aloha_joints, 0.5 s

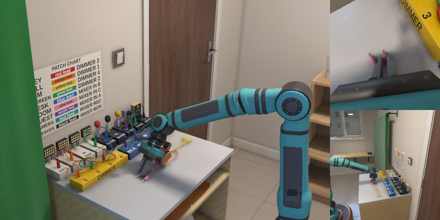R joints -33 2 115 38 55 93, 523 435 17, -10 54 -84, 98 17 0, 12. Camera -710 1126 949, 76 -50 -41, -54 -84 2
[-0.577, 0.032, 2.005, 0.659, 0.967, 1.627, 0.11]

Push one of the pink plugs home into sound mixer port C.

[-0.629, 0.065, 1.784, 0.252, 1.225, 1.793, 0.00]
